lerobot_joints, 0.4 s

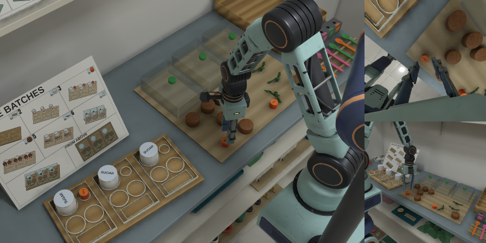R joints -13 26 -19 131 19 26 -82, 385 -30 74, 0 0 -100, 87 -50 0, 42. Torso joints 422. Base. Camera -168 673 1251, 46 -42 -79, -67 -74 0
{"j1.pos": -12.6, "j2.pos": 26.0, "j3.pos": -19.3, "j4.pos": 131.0, "j5.pos": 19.1, "j6.pos": 25.7, "j7.pos": -82.2, "grip.pos": 31, "t1.pos": 421.7, "forward.pos": 0.0, "left.pos": 0.0, "turn_left.pos": 0.0}

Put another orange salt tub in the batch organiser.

{"j1.pos": -11.5, "j2.pos": 28.0, "j3.pos": -17.8, "j4.pos": 130.8, "j5.pos": 20.2, "j6.pos": 23.9, "j7.pos": -83.0, "grip.pos": 31, "t1.pos": 421.7, "forward.pos": 0.0, "left.pos": 0.0, "turn_left.pos": 0.0}
